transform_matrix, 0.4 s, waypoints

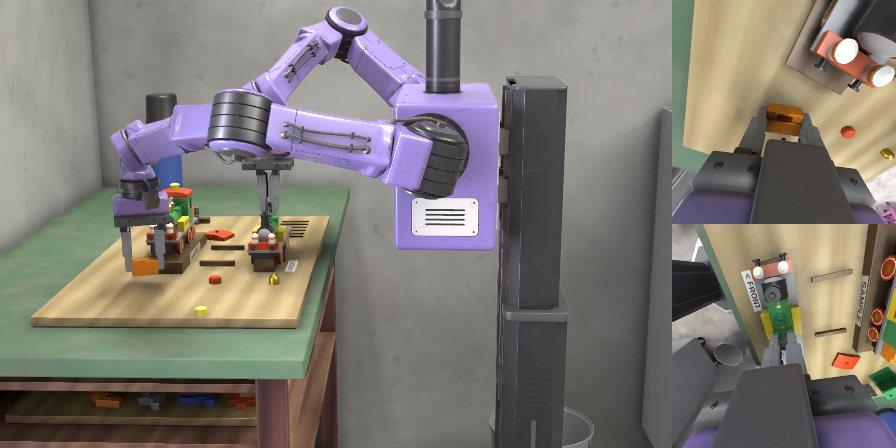R 382 -89 124, 0 0 -100, 100 3 0, 11. L 577 99 60, 0 0 -100, -95 -33 0, 45. Base. Camera 53 1684 526, 11 -96 -24, -99 -11 -2
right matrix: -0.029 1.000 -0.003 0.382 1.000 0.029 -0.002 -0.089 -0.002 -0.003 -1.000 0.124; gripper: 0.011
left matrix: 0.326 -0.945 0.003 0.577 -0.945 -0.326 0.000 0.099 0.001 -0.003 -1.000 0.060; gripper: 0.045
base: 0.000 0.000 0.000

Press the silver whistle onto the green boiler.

right matrix: -0.031 1.000 -0.006 0.382 1.000 0.030 -0.001 -0.089 -0.001 -0.006 -1.000 0.116; gripper: 0.000
left matrix: 0.326 -0.945 0.002 0.577 -0.945 -0.326 0.000 0.099 0.000 -0.002 -1.000 0.060; gripper: 0.035
